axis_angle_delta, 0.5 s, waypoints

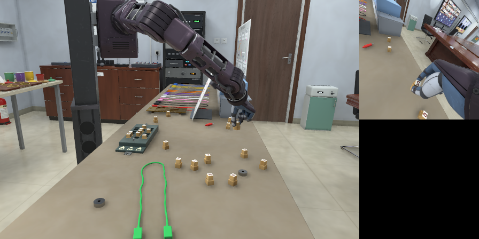R 400 -431 100, -5 26 -96, 97 25 2, 3, tips 13 29 104, 13 51 105, 6 37 57, -8 35 51, -18 33 46. Base. Camera -68 -1168 359, 31 91 -28, 95 -32 1

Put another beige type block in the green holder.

position: -11.5 4.4 1.3; rotation: -0.10 -0.12 -0.99 34.2; gripper: 0.0; thumb: 0.1 0.5 -0.2; index: 0.1 -0.5 -0.2; middle: 0.0 0.0 0.0; ring: 0.0 0.0 0.0; little: 0.0 0.0 0.0
base: 0.0 0.0 0.0
